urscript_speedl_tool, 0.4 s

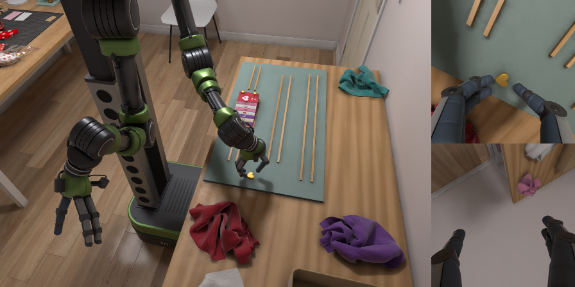R -357 680 339, -2 65 -76, 83 -41 -37, 126, tips 0 -75 146, 12 74 147, -12 74 147. L 96 932 702, 0 100 0, 98 0 20, 35, tips 0 26 145, 12 -25 147, -12 -26 146. Base. Camera 985, -3 74 67, 100 4 0

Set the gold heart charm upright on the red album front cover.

speedl(in_tool([0.000, 0.000, 0.000, 0.00, 0.00, 0.00]), a=5) # right
rq_move(0) # right
set_thumb([0.000, 0.000, 0.000]) # right
set_index([0.000, 0.000, 0.000]) # right
set_middle([0.000, 0.000, 0.000]) # right
speedl(in_tool([0.002, 0.001, 0.044, 0.00, 0.00, 0.00]), a=5) # left
rq_move(184) # left
set_thumb([0.000, 0.000, 0.000]) # left
set_index([0.000, 0.000, 0.000]) # left
set_middle([0.000, 0.000, 0.000]) # left
set_base([0.000, 0.000, 0.000])
